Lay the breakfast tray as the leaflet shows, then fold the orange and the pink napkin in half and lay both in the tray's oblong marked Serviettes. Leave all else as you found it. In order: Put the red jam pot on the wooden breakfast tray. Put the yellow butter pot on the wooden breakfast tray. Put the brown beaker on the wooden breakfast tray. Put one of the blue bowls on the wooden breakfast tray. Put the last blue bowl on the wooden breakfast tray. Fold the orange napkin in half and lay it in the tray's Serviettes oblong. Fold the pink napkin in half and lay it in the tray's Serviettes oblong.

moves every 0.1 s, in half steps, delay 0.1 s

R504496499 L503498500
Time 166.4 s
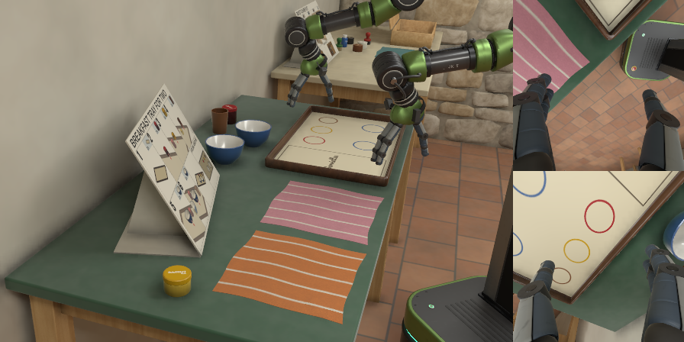C524 R551637715500600500408500461126t500425646i512574647m488574647e614547701 L600637602500600500592500539126t500575645i512426647m488426647e666554594

B502501497
R504498499 B507503490
B515506480
B523509470
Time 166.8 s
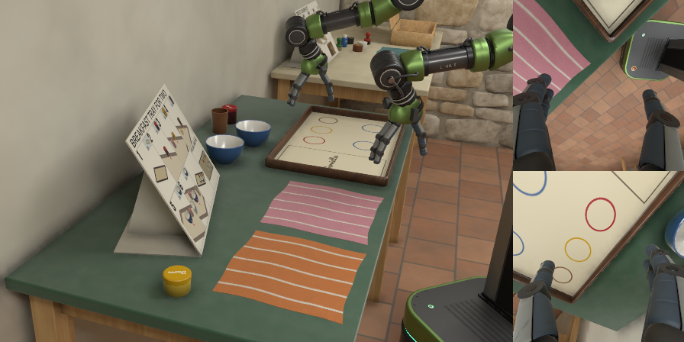C524 R551637716500600500407500463126t500425646i512574647m488574647e614547701 L598636603500600500593500537126t500575645i512426647m488426647e665553594

B531512460
B537514452
B543515444
B547517438
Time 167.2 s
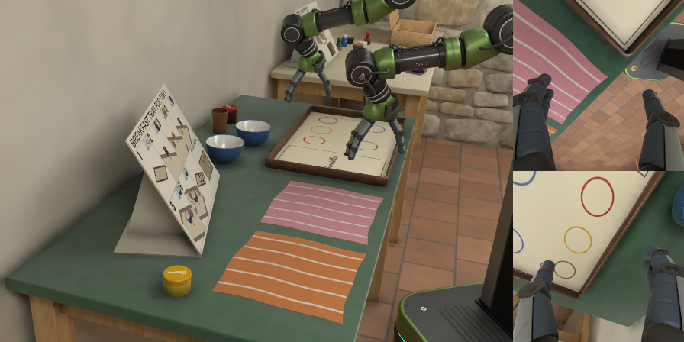C524 R549637725500600500403500475126t500425646i512574647m488574647e610547703 L582637607500600500597500525126t500575645i512426647m488426647e648553591

B551518433
B553518430
B555518428
B555519428
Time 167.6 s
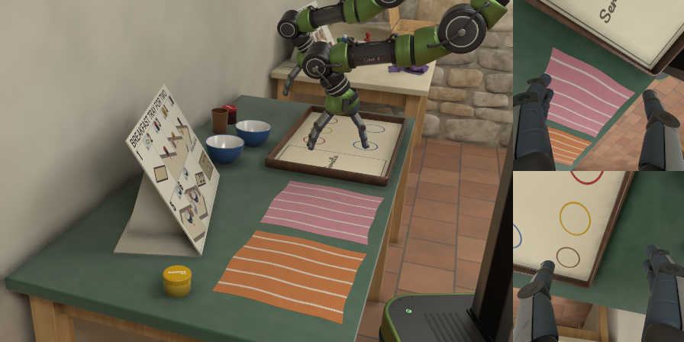C524 R549637742500600500400500494126t500425646i512574647m488574647e605547707 L558637619500600500600500506126t500575645i512426647m488426647e621553590

B555519429
B553518431
L503498497 B549517435
B544516441
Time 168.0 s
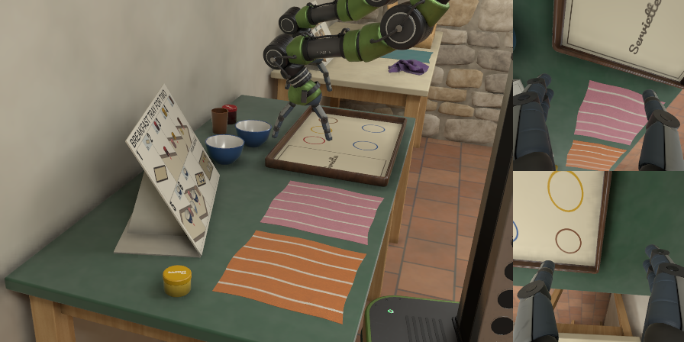C524 R552637758500600500401500515126t500425646i512574647m488574647e600547713 L535637636500600500599500485126t500575645i512426647m488426647e591553595

B539514448
B533512456
B526510465
B519508475
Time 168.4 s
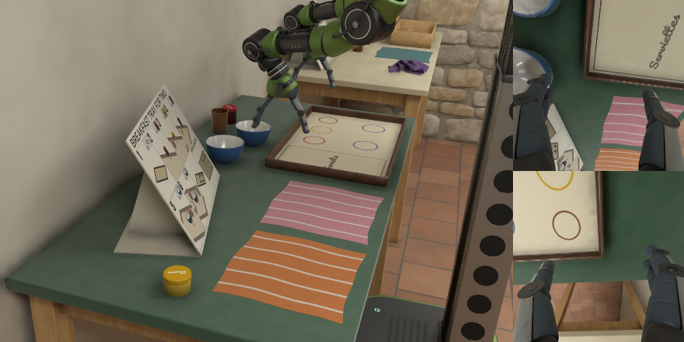C524 R557637769500600500404500529126t500425646i512574647m488574647e597547717 L522637651500600500596500471126t500575645i512426647m488426647e570554602

B511505485
hold
hold
hold
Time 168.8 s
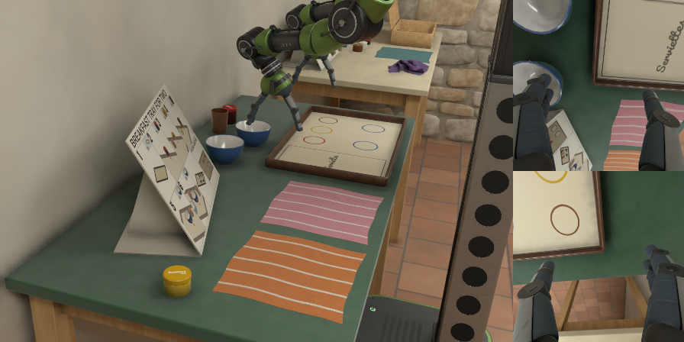C524 R558637772500600500406500533126t500425646i512574647m488574647e597548719 L519637655500600500594500467126t500575645i512426647m488426647e564554605

hold
hold
hold
hold
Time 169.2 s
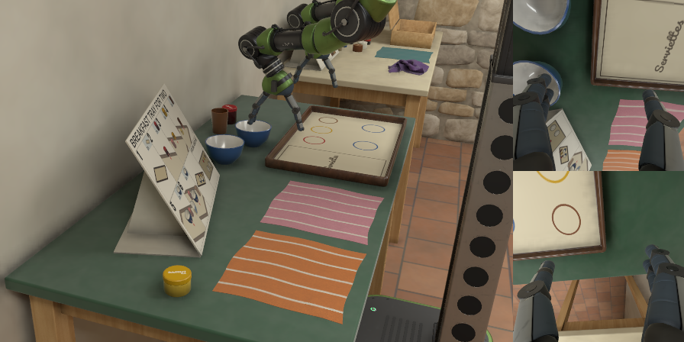C524 R559637772500600500405500533126t500425646i512574647m488574647e596547719 L520637655500600500594500467126t500575645i512426647m488426647e564553605

hold
hold
R493494501507506504500t500501500i500499500m500499500 L492496489500492503500t500498500i500502500m500502500
R479492510514512506500t500510500i500490500m500490500 L475494480503484506500t500490500i500510500m500510500
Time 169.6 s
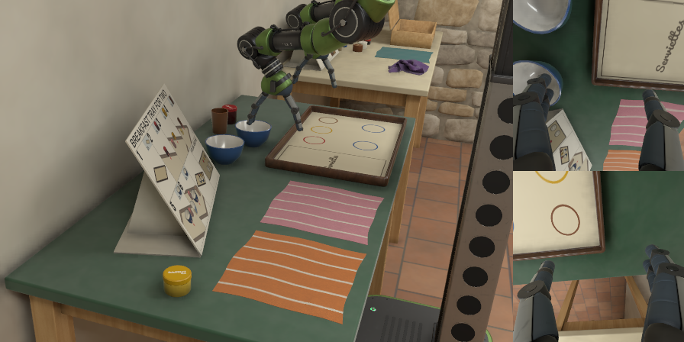C524 R558637772500600500406500533126t500425646i512574647m488574647e596547719 L520637655500600500594500467126t500575645i512426647m488426647e564553605

R462488515522522512500t500512500i500488500m500488500 L457492467503474509500t500488500i500512500m500512500
R449484519527528513500t500511500i500489500m500489500 L446488455503466511500t500489500i500511500m500511500
R444482520529532516500t500510499i500490499m500490499 L439486448504462513500t500489500i500511500m500511500
R444478520531534518500t500511500i500489500m500489500 L440484444504460513500t500489500i500511500m500511500
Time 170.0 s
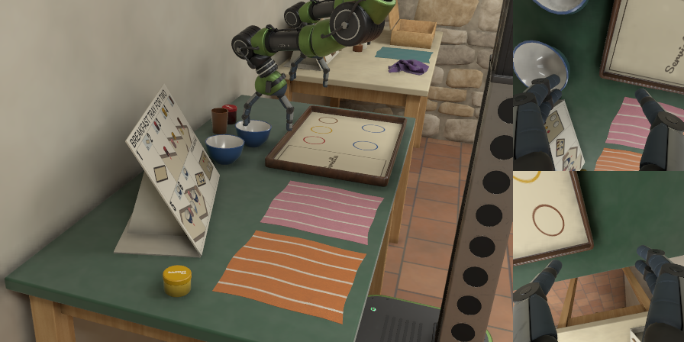C524 R552636775495599511410491543107t500437646i512561647m488561647e596548718 L513636650496600501598504481106t500562646i512439647m488439647e563554602

R447476520531536518500t500511500i500489500m500489500 L443482441504458513500t500489500i500511500m500511500
R447472517529538519500t500512500i500488500m500488500 L445482440504458513500t500489500i500511500m500511500
R447470515528538520500t500503500i500498500m500498500 L445480437503456514500t500497500i500502500m500502500
R450468512525538520500t500514500i500490500m500490500 L447480434503458511500t500487500i500510500m500510500
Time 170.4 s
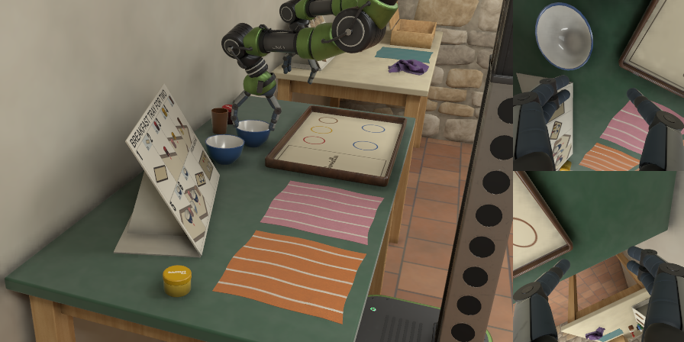C524 R543632779490595529422474557080t500451646i512548647m488548647e595548715 L503633641488599501599511504081t500550646i512452647m488452647e564557596

R452468508524540522500t500501500i500499500m500499500 L450478431503456511500t500500499i500501500m500501500
R455468505521540522500t500513499i500489500m500489500 L453478428503458511500t500487499i500510500m500510500
R456466503519540523500t500498500i500500499m500500499 L458476427504456510500t500502500i500500499m500500499
R458464502517542523500t500498500 L460474427504458510500
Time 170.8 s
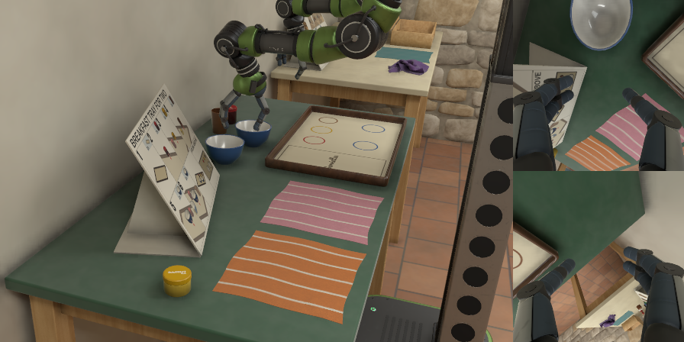C524 R535627781488589544439458568066t500459646i512542647m488542647e595550713 L495630631482598499595517527067t500542645i512457647m488457647e565559590

R459462498515542524500t500495500i500503500m500503500 L465474426504456510500t500505500i500497500m500497500
R461462494512542524500 L465474426504456510500
R463464491512542524500 L469474424504456510500
R465464487509542524500 L473472423504458510500
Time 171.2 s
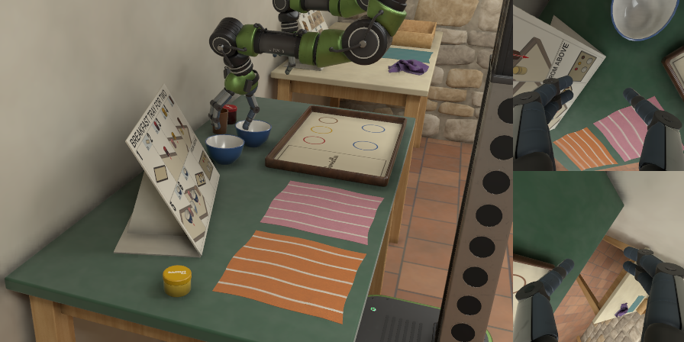C524 R528622781488584554462446575072t500455646i512544647m488544647e595551710 L489626619478598497584521549073t500546646i512455647m488455647e567560584

R465464484507544524500 L476470423505458509500
R466462482505544526500 L480470422505456509500
R468464478502544526500 L483468422505456509500
R469466474501542524500 L486468422505456509500
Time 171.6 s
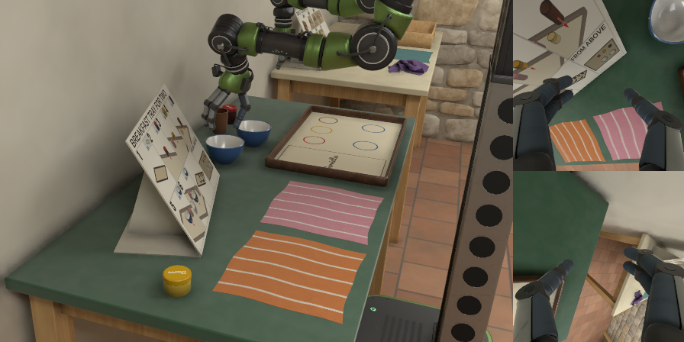C524 R523616779491580560489440579072t500455646i512544647m488544647e595552708 L484621607474596494569523568073t500546645i512455647m488455647e570562579

R471466473500542525500 L489468422507458507500
R472466468497542525500 L492466422507458507500
R472466466494544525500 L494466422507456507500
R472466463492542527500 L497464422507456507500
